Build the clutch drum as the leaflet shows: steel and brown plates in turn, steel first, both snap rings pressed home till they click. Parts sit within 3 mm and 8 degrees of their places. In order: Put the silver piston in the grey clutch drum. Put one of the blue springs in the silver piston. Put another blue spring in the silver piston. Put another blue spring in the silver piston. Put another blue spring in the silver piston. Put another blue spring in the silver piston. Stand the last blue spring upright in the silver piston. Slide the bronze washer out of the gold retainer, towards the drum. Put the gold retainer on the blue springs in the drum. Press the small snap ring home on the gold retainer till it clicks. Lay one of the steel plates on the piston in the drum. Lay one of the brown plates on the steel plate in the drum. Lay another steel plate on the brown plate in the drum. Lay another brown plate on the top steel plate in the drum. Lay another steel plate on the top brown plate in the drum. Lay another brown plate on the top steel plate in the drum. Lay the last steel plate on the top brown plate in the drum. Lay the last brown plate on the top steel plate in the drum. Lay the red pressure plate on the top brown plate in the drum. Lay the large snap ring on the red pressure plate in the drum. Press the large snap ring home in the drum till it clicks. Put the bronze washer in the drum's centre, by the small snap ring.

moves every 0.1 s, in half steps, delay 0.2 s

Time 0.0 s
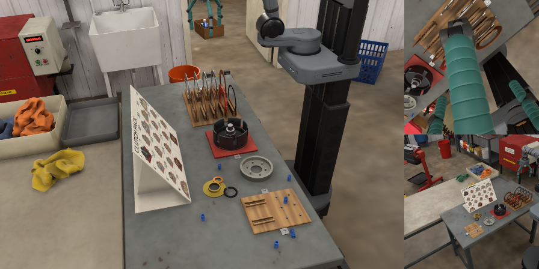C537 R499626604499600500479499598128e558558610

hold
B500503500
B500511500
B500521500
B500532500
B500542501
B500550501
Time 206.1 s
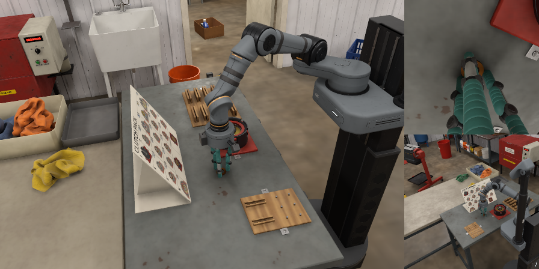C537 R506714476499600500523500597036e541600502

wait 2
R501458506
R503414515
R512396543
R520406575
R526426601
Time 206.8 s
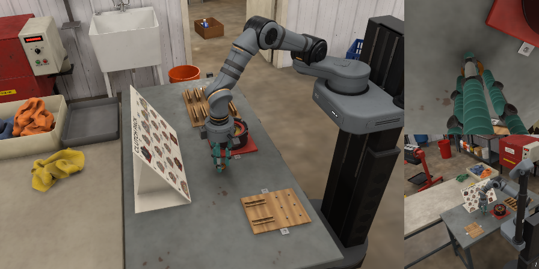C537 R506705478499600500523501597036e543593505

R529448615
R531468624
R532484622
R526504599
R520518569
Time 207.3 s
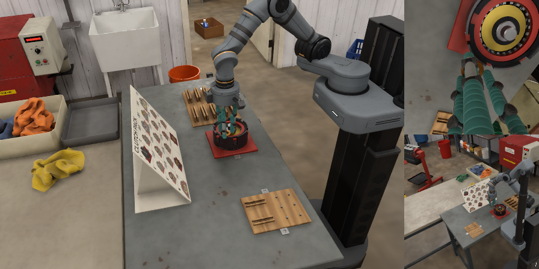C537 R513687505499600499523501597036e555577526

R509518536502500498500
R504508513
hold
R500500500
hold
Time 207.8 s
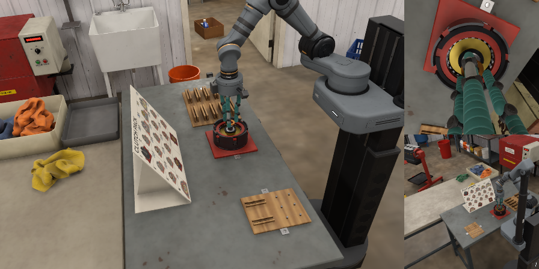C537 R517689521500600500523500597036e558575535

hold
R500506500
R500512500
R500512500500500498500
R498512500
R498514500e498514502
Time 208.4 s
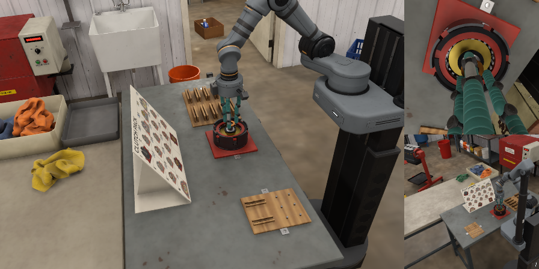C537 R518691521500600500523500597036e557576535

R500518500
R500518500
R500518500
R500512500
hold
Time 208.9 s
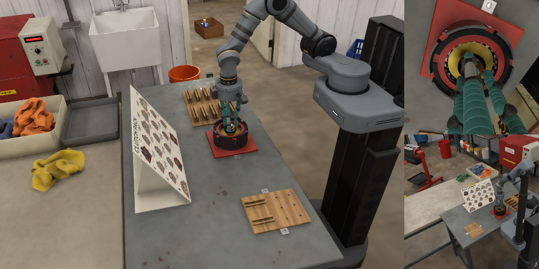C537 R517695521501600500523499597036e555579535

hold
R500500500500500500510
hold
hold
hold
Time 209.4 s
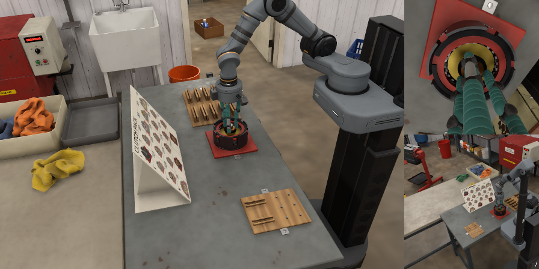C537 R517696521501600500523500597038e555580535

hold
hold
R500494500
R500484500
R500474500
R500466500
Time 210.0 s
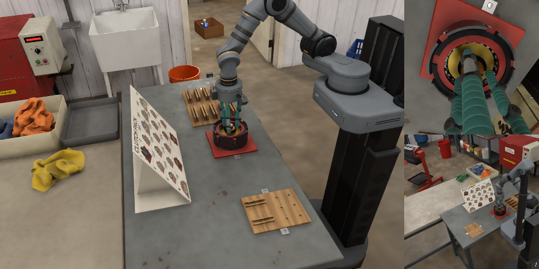C537 R517695521501600500523499597046e555579535

R500442500500500500509
R498406500
R498390500500500500513
R500398500
R500428498
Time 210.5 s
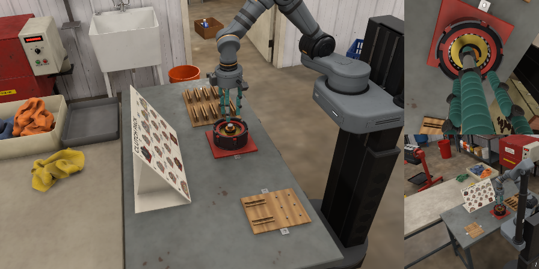C537 R517678521500600500523500597057e561572537

R498468498
R498494500
hold
hold
hold
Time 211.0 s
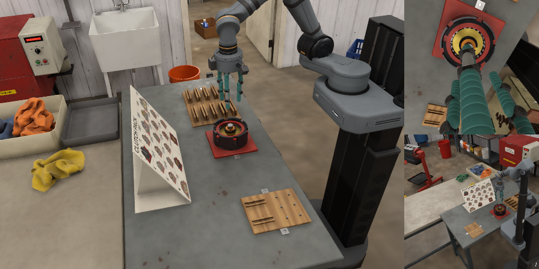C537 R517666521500600500523500597060e567566538

R500500500
hold
hold
hold
hold
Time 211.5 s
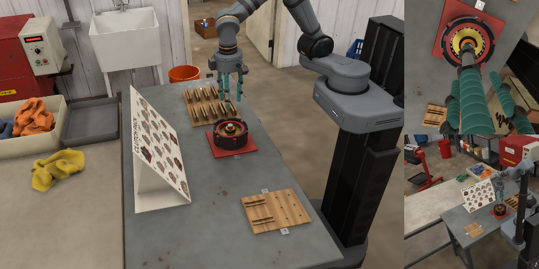C537 R517666521500600500523500597060e567566538

hold
hold
hold
hold
hold
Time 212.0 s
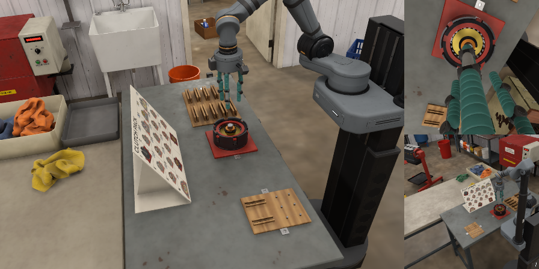C537 R517666521500600500523500597060e567566538

done
